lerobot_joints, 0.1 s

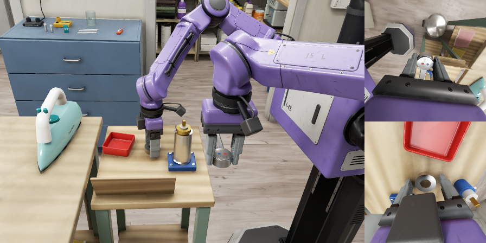R joints 124 20 38 93 -35 -66 60, 531 -139 17, 0 0 -100, 7 -100 0, 72. L joints 157 40 42 111 -15 -97 -22, 431 192 229, 0 0 -100, 99 -13 0, 41. Torso joints 666. Base. Camera 631 648 623, -20 -82 -54, -98 21 5
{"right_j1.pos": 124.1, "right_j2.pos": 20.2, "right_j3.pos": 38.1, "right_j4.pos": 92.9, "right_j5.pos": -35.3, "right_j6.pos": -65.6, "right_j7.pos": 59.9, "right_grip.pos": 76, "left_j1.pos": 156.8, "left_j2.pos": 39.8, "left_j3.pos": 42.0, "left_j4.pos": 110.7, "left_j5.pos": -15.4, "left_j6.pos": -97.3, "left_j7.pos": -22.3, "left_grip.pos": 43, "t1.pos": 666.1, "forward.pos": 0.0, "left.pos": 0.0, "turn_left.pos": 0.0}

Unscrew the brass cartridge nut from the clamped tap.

{"right_j1.pos": 127.2, "right_j2.pos": 20.4, "right_j3.pos": 38.3, "right_j4.pos": 93.4, "right_j5.pos": -32.3, "right_j6.pos": -68.2, "right_j7.pos": 61.8, "right_grip.pos": 76, "left_j1.pos": 157.0, "left_j2.pos": 39.9, "left_j3.pos": 42.0, "left_j4.pos": 110.8, "left_j5.pos": -15.3, "left_j6.pos": -97.3, "left_j7.pos": -22.3, "left_grip.pos": 33, "t1.pos": 666.2, "forward.pos": -0.1, "left.pos": 0.0, "turn_left.pos": 0.0}
